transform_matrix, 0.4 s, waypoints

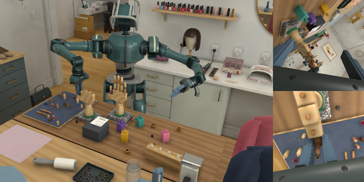R 478 -298 181, 0 0 -100, 88 -48 0, 16. L 545 305 212, 37 -85 -38, 72 0 70, 100. Base. Camera 2016 -13 960, -89 5 -45, 4 100 3
right matrix: 0.481 0.877 0.000 0.478 0.877 -0.481 0.002 -0.298 0.001 -0.001 -1.000 0.181; gripper: 0.016
left matrix: 0.595 0.715 0.366 0.545 0.525 -0.002 -0.851 0.305 -0.608 0.699 -0.377 0.212; gripper: 0.100
base: 0.000 0.000 0.000

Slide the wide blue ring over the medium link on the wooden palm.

right matrix: 0.480 0.877 -0.002 0.478 0.877 -0.480 0.003 -0.298 0.001 -0.003 -1.000 0.181; gripper: 0.036
left matrix: 0.595 0.716 0.366 0.545 0.525 -0.002 -0.851 0.304 -0.608 0.699 -0.377 0.212
